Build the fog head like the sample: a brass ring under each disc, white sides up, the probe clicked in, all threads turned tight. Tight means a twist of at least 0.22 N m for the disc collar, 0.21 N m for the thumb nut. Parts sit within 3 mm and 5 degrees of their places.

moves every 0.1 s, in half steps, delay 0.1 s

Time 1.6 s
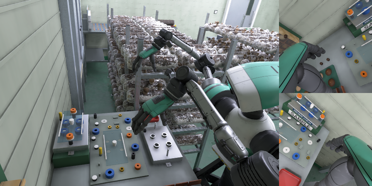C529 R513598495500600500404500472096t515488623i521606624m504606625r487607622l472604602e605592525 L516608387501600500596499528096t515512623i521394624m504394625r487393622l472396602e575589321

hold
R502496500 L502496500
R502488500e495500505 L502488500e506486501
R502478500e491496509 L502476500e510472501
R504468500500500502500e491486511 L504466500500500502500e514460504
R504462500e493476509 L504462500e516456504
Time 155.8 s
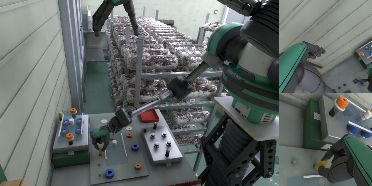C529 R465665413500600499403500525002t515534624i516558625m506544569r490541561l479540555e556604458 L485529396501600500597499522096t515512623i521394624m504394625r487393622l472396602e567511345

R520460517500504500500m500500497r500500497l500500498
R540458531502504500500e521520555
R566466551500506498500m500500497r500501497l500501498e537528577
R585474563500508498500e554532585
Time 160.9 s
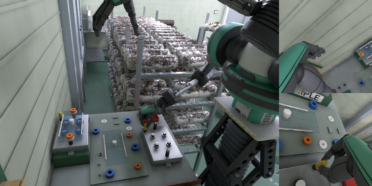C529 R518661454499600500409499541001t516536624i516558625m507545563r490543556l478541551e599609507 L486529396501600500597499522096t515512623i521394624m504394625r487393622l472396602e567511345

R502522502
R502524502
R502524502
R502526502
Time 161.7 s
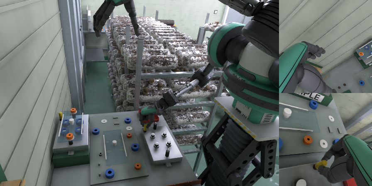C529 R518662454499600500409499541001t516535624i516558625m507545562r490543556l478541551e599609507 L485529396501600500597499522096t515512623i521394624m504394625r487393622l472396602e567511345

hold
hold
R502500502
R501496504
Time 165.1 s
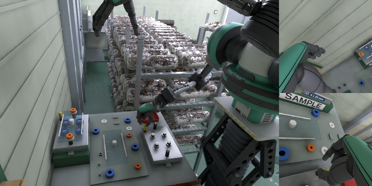C529 R515654447500600500409500541011t515528624i515565626m506543574r490540566l478539559e594612502 L485529396501600500597499522096t515512623i521394624m504394625r487393622l472396602e567511345

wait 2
Ri500502500m500500501
Rt499491502i500512502m499501512
Rt499476502i501526502m499511532
Rt500466499i504533499m498540546
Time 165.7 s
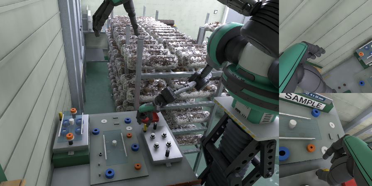C529 R515654447500600500409500541038t514513626i516584628m505548597r490540566l478539559e594612502 L485529396501600500597499522096t515512623i521394624m504394625r487393622l472396602e567511345

Rt501469497i506526497m500559537
Ri505516497m501545518
Ri505507498m502527502
Rm501511499
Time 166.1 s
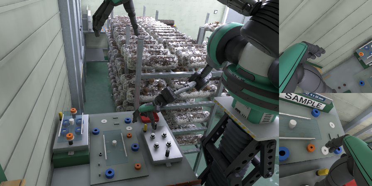C529 R515654447500600500409500541096t515488623i523603625m506602625r490540566l478539559e594612502 L485529396501600500597499522096t515512623i521394624m504394625r487393622l472396602e567511345

hold
hold
R497498496500496500500t500505501i500501499m500498500
R495498489500492500500t500511501i500496499m500492500
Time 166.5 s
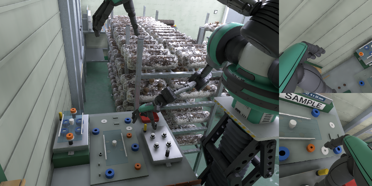C529 R515654447500600500408500540096t515491624i523600626m506605625r490540566l478539559e594612502 L485529396501600500597499522096t515512623i521394624m504394625r487393622l472396602e567511345

R492504483500486500500t500515501i500491499m500487500
R489510476500482500500t499513500i500492499m500487500
R485514472500476500500t499512500i500491500m500487501
R484518468500472500500t500513500i500488500m500488500
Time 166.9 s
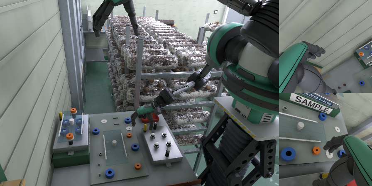C529 R512657442500600500403500526066t515508624i523589626m506589625r490540566l478539559e591612501 L485529396501600500597499522096t515512623i521394624m504394625r487393622l472396602e567511345

R484522466498470500500t500507500i500488500m500488500
R484522466498470500500t500505500i500495500m500495500
R484522466500470500500t500503500i500496500m500495500
R484524468500472502500t501507500i500496500e476494499
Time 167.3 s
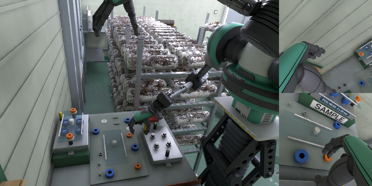C529 R509661435501600500400501507051t515514624i523580625m506580625r490540566l478539559e587612500 L485529396501600500597499522096t515512623i521394624m504394625r487393622l472396602e567511345

R486526468498472502500t501500500i500498500m500498500
R486526470498470500500t500506499i500496499m500496499
R487522472500474500500t499498500i501500500m500499500
R489520476500478502500i500501500
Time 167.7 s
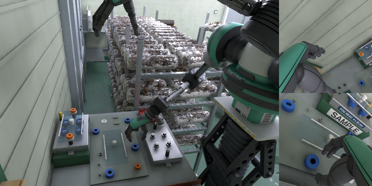C529 R506666429501600500401501487042t515519624i523576625m506576625r490540566l478539559e583611499 L485529396501600500597499522096t515512623i521394624m504394625r487393622l472396602e567511345

R492516483498484502500
R495512491500488500500m500501500
R498506498500494500500
hold
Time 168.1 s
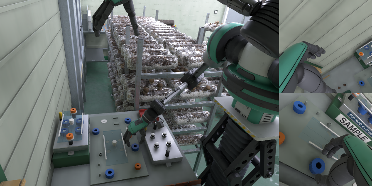C529 R505669426500600500403500478047t515516624i523578625m506578625r490540566l478539559e581610499 L485529396501600500597499522096t515512623i521394624m504394625r487393622l472396602e567511345

hold
hold
R502512498
R504522499
R504526499
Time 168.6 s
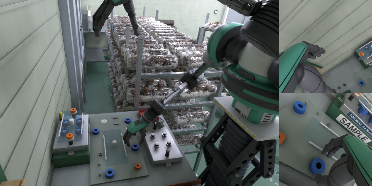C529 R505671426500600500403500478047t515516624i523578625m506578625r490540566l478539559e582611498 L485529396501600500597499522096t515512623i521394624m504394625r487393622l472396602e567511345

R502522498
hold
R500504500
hold
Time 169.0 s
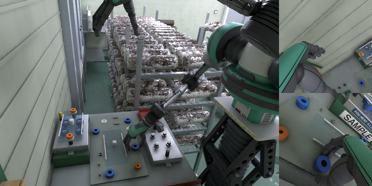C529 R505674426500600500403500478047t515516624i523578625m506578625r490540566l478539559e582611497 L485529396501600500597499522096t515512623i521394624m504394625r487393622l472396602e567511345

hold
Rt500505500i500495500m500495500
hold
Rt500505500
Rt500504500i500495500m500495500
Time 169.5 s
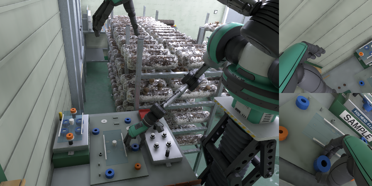C529 R505674426500600500403500478037t515521624i523573625m506573625r490540566l478539559e582611498 L485529396501600500597499522096t515512623i521394624m504394625r487393622l472396602e567511345

Rt500504500
Rt500504500i500496500m500495500
Rt500499500i500501500m500495500
Rt500504499i500499500m500499500
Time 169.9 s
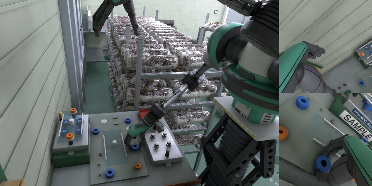C529 R505674426500600500403500478034t515521625i523571625m506568626r490540566l478539559e582611498 L485529396501600500597499522096t515512623i521394624m504394625r487393622l472396602e567511345

Rt501510498i500496499m500498499r500500498l501500499
Rt501515497i500494499m500496498r500500497l501500497
R500496500500498500500t501511498i500495499m500496498
R500488500500494500500i499494499m500495498r500500497
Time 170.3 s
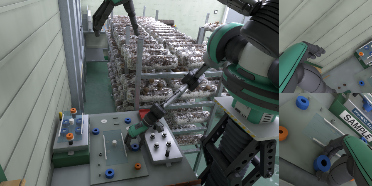C529 R505674426500600500403500477031t515524624i524570625m506569625r490540563l479540557e582611498 L485529396501600500597499522096t515512623i521394624m504394625r487393622l472396602e567511345

R506476499500488500500r500500497l501500498
R516466500500482500500t500511498l501500498
R532460500500474500500r500500497l500500498
R550458500500468500500l500500498
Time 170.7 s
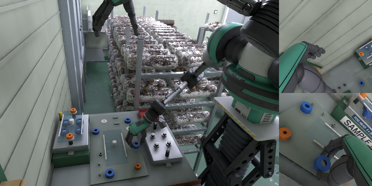C529 R508668426500600500406500465031t515524624i524570625m506569625r490540560l479540555e582608503 L485529396501600500597499522096t515512623i521394624m504394625r487393622l472396602e567511345

R568458501500464500500t501512497i499493498m500494498r500501497l500500498
R578462502500460500500t501514497l500501498
R579472500500462500500i499492498m500493498
R570482501500466498500r500501499l500501499
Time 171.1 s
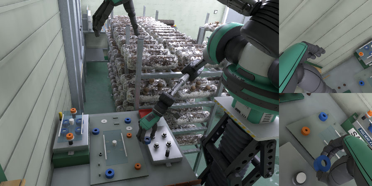C529 R523660426499600500419499442031t515524624i523570625m506569625r490541557l479540552e584600515 L485529396501600500597499522096t515512623i521394624m504394625r487393622l472396602e567511345

R557496499500472498500l500501499
R538508501498478500500
R520512501498488500500t501515497m500494498r499501499l500501499
hold
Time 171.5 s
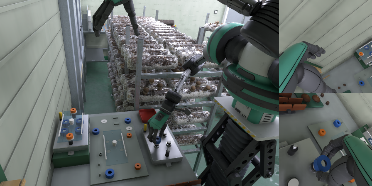C529 R532661426499600500429499429031t515524624i523570625m506569625r490542557l478541551e585596519 L485529396501600500597499522096t515512623i521394624m504394625r487393622l472396602e567511345

R502502500500498498500
hold
hold
hold
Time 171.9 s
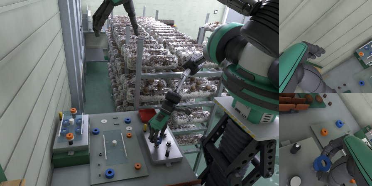C529 R532661426500600500430500429030t515524624i523570625m506569625r490542556l478542551e585596519 L485529396501600500597499522096t515512623i521394624m504394625r487393622l472396602e567511345

hold
hold
R498498498
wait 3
R500502502
R500504502
R500506502
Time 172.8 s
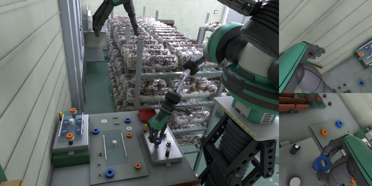C529 R532661426500600500430500429030t515524624i523570625m506569625r490542556l478542551e585596519 L485529396501600500597499522096t515512623i521394624m504394625r487393622l472396602e567511345

R500506502
R498506502
R498508500
R500510498
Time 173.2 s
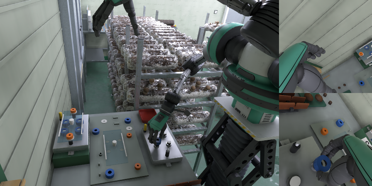C529 R532663427500600500430500429030t515524624i523570625m506569625r490542556l478542551e585596519 L485529396501600500597499522096t515512623i521394624m504394625r487393622l472396602e567511345

R500510500
R500510500
R500510500
R502508500
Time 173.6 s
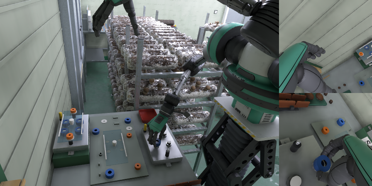C529 R531665427500600500430500429030t515524624i523570625m506569625r490542556l478542551e585597518 L485529396501600500597499522096t515512623i521394624m504394625r487393622l472396602e567511345

R502506500
R500504500
R500504500
R502498500
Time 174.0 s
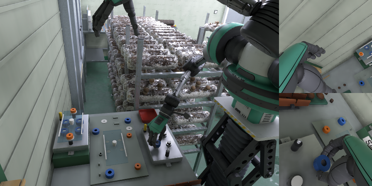C529 R531666427500600500430500429030t515524624i524570625m506569625r490542556l478542551e585597518 L485529396501600500597499522096t515512623i521394624m504394625r487393622l472396602e567511345

hold
hold
hold
Rt502514496r500501500
hold
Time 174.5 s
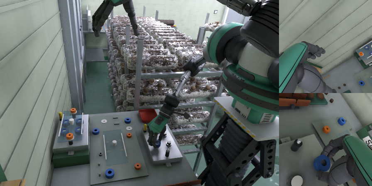C529 R532666427500600500430500429030t515525624i524571625m506569625r490542556l478542551e585597518 L485529396501600500597499522096t515512623i521394624m504394625r487393622l472396602e567511345

R500498500500522500500
R500498500500558500500
R500498500500586500500
R498498502502598500500
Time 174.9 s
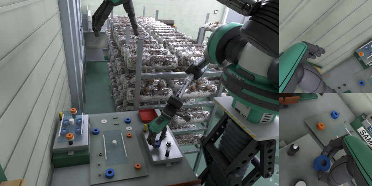C529 R532666427501600499410500457030t515524624i524570625m506569625r490543556l478542551e594605512 L485529396501600500597499522096t515512623i521394624m504394625r487393622l472396602e567511345

R498498502502600500500
R496498501502600500500e552558394
R496498501502600500500
R496498503502600500500
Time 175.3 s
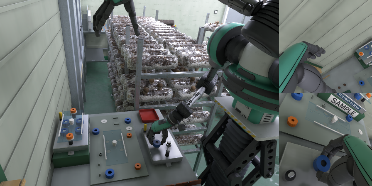C529 R532666426500600499403501525030t515523624i524569625m506567624r490543556l478542551e606617491 L486529396501600500597499522096t515512623i521394624m504394625r487393622l472396602e567511345

R496496503502578500500
R496496501502540500500t503516497i499495499m500496499
hold
hold
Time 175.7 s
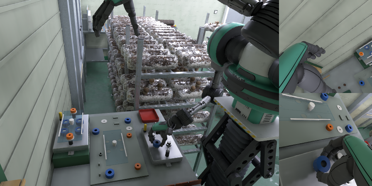C529 R532666426500600500418500557031t514522624i523569625m506567625r490543556l478542551e608621478 L486529396501600500597499522096t515512623i521394624m504394625r487393622l472396602e567511345

hold
R500500500500500500500
hold
hold
R498500502
